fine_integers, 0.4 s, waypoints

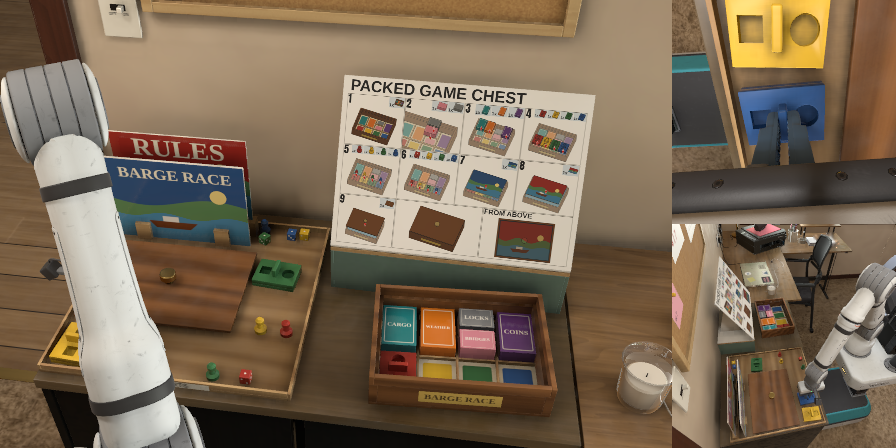R 404 211 40, 0 0 -100, 100 3 0, 7. Base. Camera -395 -282 1007, 76 12 -64, 15 -99 0
40423,21132,4040,-21845,-22527,-14,694,0,0,0

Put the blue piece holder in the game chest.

40406,20112,11598,-21847,-22535,-41,0,0,6,0
